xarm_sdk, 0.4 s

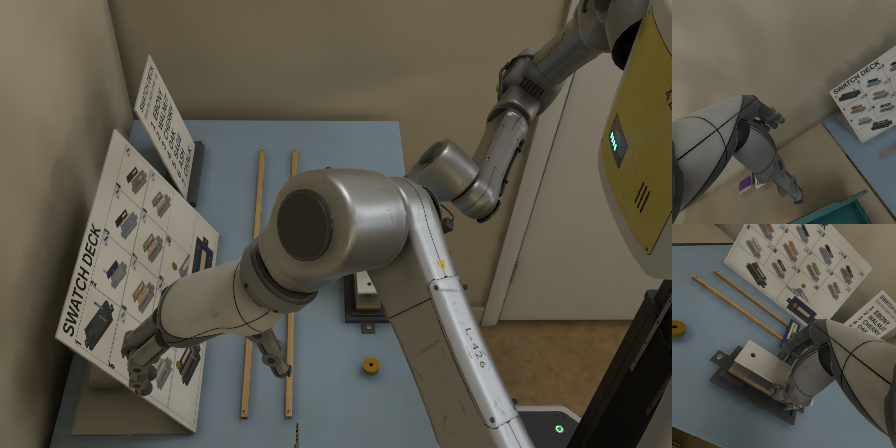R 430 -171 75, 3 0 -100, 100 0 3, 38, tips 14 24 134, 26 78 135, 7 78 135, -11 47 60. L 617 300 479, 0 0 -100, -100 0 0, 104, tips 9 10 133, 25 -112 135, 6 -113 135, -11 -113 131. Base. Camera 527 689 1076, -3 -69 -73, -100 2 2
right.set_servo_cartesian([429.7, -171.0, 75.2, 178.5, 0.1, 90.0])
right.set_gripper_position(309)
right.move_thumb(14.2, 23.9, 133.9)
right.move_index(26.0, 77.6, 135.2)
right.move_middle(7.2, 78.0, 134.9)
right.move_ring(-10.8, 47.1, 60.3)
left.set_servo_cartesian([617.3, 300.5, 478.6, 179.9, -0.1, -90.0])
left.set_gripper_position(850)
left.move_thumb(8.8, 10.0, 133.1)
left.move_index(24.9, -112.4, 134.9)
left.move_middle(6.5, -112.6, 135.3)
left.move_ring(-11.3, -113.3, 131.3)
base.move(0.0, 0.0, 0.0)

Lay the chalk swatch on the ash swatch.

right.set_servo_cartesian([430.7, -170.6, 67.2, 178.5, -0.4, 90.0])
right.set_gripper_position(190)
right.move_thumb(14.2, 34.7, 132.0)
right.move_index(25.4, 72.1, 134.2)
right.move_middle(7.0, 73.3, 133.8)
left.set_servo_cartesian([617.4, 300.5, 478.6, 179.9, -0.1, -90.0])
